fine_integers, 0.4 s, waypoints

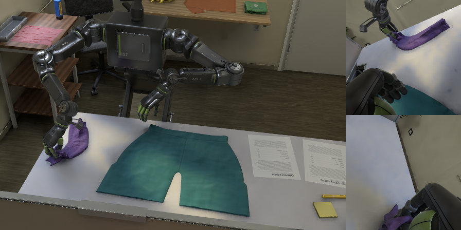R 604 -223 777, -2 1 -100, 83 -55 -3, 0, tips 13 39 124, 22 52 126, 3 53 126, -13 47 122, -28 49 109. L 360 141 885, 0 1 -100, -58 81 0, 49, tips 15 -15 124, 21 -79 125, 4 -79 125, -12 -79 122, -27 -81 110. Base. Camera 1849 489 2027, -79 -13 -60, -19 98 4
60446,-22305,77715,-27466,-14797,219,0,1271,3941,12436,2245,5163,12610,344,5287,12615,-1295,4749,12190,-2802,4855,10925,35995,14084,88508,-9600,29851,63,4935,1517,-1469,12440,2125,-7921,12524,418,-7888,12497,-1229,-7889,12172,-2736,-8071,10969,0,0,0

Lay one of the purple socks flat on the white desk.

55058,-19637,83016,-24553,-20120,-499,0,2271,8835,9171,1747,2072,10912,531,3579,11696,-1288,4716,12177,-2788,4932,10923,36001,14100,88500,-9601,29851,63,4938,1517,-1411,12453,2128,-7915,12527,422,-7879,12496,-1226,-7906,12174,-2786,-8019,10961,-10,-17,0
